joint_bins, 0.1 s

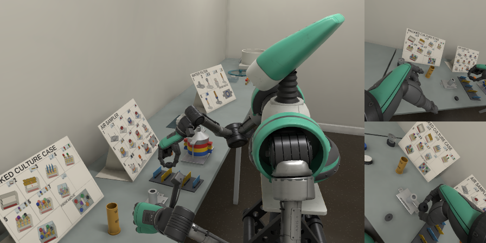R joints 32 31 -36 129 26 -100 40, 419 -94 185, -3 -1 -100, 98 17 -3, 11, tips 16 29 124, 15 65 125, 6 44 62, -10 42 56, -22 42 51. L joints -6 26 36 122 86 -86 21, 378 284 242, 0 -82 -57, -100 1 -1, 68, tips 15 9 124, 15 -103 125, 6 -44 74, -10 -40 66, -21 -39 60. Torso joints 349. Base. Camera 155 1067 828, 17 -92 -36, -98 -17 -1

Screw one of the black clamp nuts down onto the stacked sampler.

120 140 141 131 143 138 115 0 128 128 128 128 128 128 128 128 128 128 128 128 128 128 128 128 128 128 128 128 128 128 179 128 128 128 128 128 128 128 128 128 128 128 128 128 128 128 128 128 128 128
